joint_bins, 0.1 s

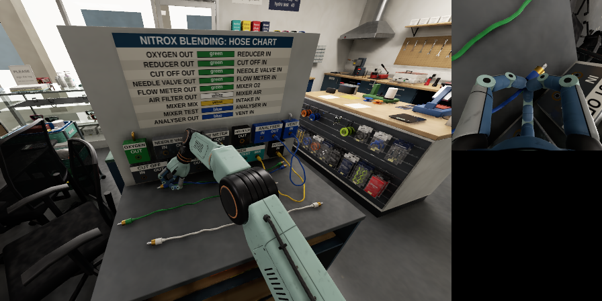R joints -12 48 41 29 71 -28, 654 262 52, 6 52 -85, 84 44 32, 3, tips 0 -9 132, 7 4 127, -9 8 132. Torso joints 149. Base. Head -17 32. Camera 69 183 562, 81 -25 -53, -30 -95 0

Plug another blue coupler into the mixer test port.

129 119 135 134 130 127 0 128 129 127 127 128 127 129 127 127 128 128 128 128 128 128
